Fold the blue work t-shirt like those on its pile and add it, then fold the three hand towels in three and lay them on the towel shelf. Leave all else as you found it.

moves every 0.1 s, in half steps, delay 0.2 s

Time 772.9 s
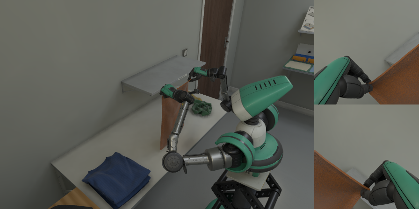C533 R551666589442577528431436533000t514539624i517551626m507545563r490543556l478542551e627719594 L508667537462576552546564439000t514460625i516447626m506455563r490457556l478459551e514700436

hold
hold
L502498500
hold
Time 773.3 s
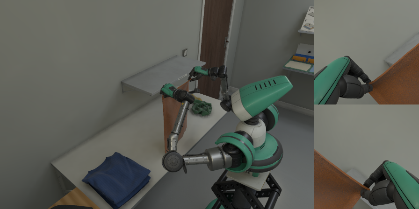C533 R552665589442577528431436533000t514539624i517551626m507545563r490543556l478542551e626719594 L508666537462577552545564438000t514460625i516447626m506455563r490457556l478459551e514700436

hold
B497500500
B487500500
B472500500
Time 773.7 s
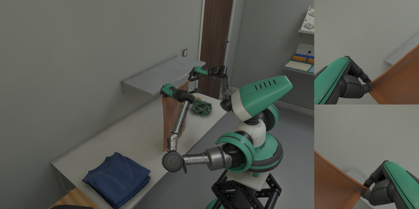C533 R552665589442577528431436533000t514539624i517551626m507545563r490543556l478542551e627719594 L509666537462577552545564438000t514460625i516447626m506455563r490457556l478459551e514700436

B457500499
B447499499
B444499499
B449500500
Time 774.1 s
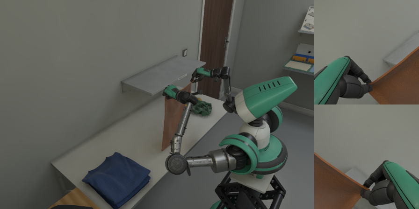C533 R561666581443577528430436533000t514539624i517551626m507545563r490543556l478542551e639719584 L518666530463577552545564438000t514460625i516447626m506455563r490457556l478459551e526700426

B460500500
B476500500
hold
hold
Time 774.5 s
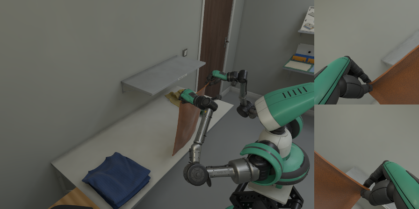C533 R579665567442576528431435533000t514539624i517551626m507545563r490543556l478542551e653719573 L536665516462576553545565438000t514460625i516447626m506455563r490457556l478459551e540700415

hold
hold
hold
hold
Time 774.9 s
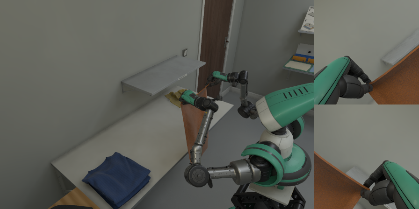C533 R577666569443577528431436533000t514539624i517551626m507545563r490543556l478542551e652719574 L533666518463577552545564438000t514460625i516447626m506455563r490457556l478459551e539700415

hold
hold
hold
hold
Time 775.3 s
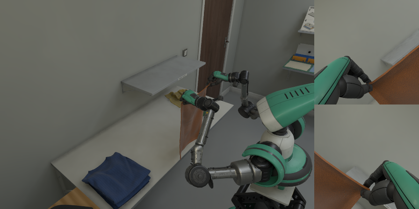C533 R578665567442577528431436533000t514539624i517551626m507545563r490543556l478542551e653719573 L535665516462576552545565438000t514460625i516447626m506455563r490457556l478459551e540700415

hold
hold
hold
hold
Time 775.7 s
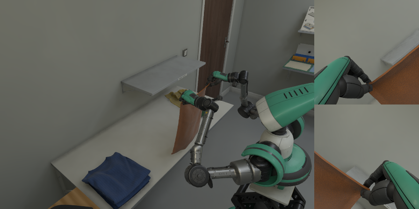C533 R578665568442577528431436533000t514539624i517551626m507545563r490543556l478542551e653719573 L535666517463577552545564438000t514460625i516447626m506455563r490457556l478459551e540700415

hold
hold
R502512500 L502512500
R500526500 L500524498
